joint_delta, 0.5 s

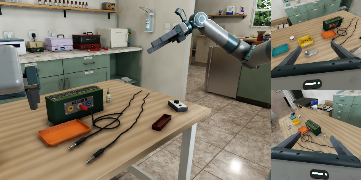R joints 42 64 -19 117 -88 61 13, 623 -293 287, 58 65 -49, 57 -75 -33, 128. L joints 10 52 33 128 -98 90 -2, 524 435 255, 72 -40 -56, -47 -88 3, 128. Torso joints 657. Camera 160 551 391, 52 -80 -31, -83 -55 2

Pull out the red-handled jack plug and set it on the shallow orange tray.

R667317311560191702841500
